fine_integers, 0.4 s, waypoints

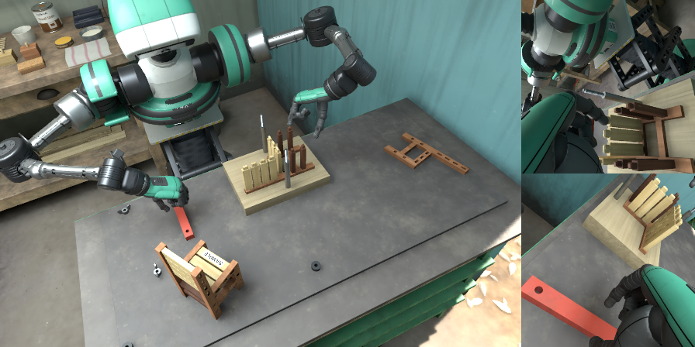R 441 -123 63, 2 1 -100, -2 100 1, 24, tips 15 20 124, 15 74 126, 7 43 74, -10 40 66, -22 39 60. L 457 275 192, 16 -37 -91, 87 48 -5, 46, tips 15 -5 124, 15 -89 126, 6 -44 72, -10 -40 65, -22 -40 58. Base. Camera 1126 -80 843, -64 21 -74, 40 91 -9
44067,-12263,6321,-271,31244,92,2371,1491,1978,12436,1509,7392,12572,667,4308,7396,-964,4043,6634,-2158,3911,5986,45744,27464,19166,14046,24079,-3549,4644,1488,-507,12441,1511,-8939,12573,626,-4364,7198,-978,-4026,6502,-2178,-3968,5775,0,0,0

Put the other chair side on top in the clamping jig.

43891,-12160,6084,-420,31228,127,2344,1505,1936,12436,1507,7398,12569,664,4309,7407,-971,4040,6560,-2143,3911,5996,52196,31876,18851,7220,26646,-2053,6101,1490,516,12433,1520,-9845,12556,641,-4376,7393,-980,-4015,6583,-2091,-3862,5997,-11,36,3
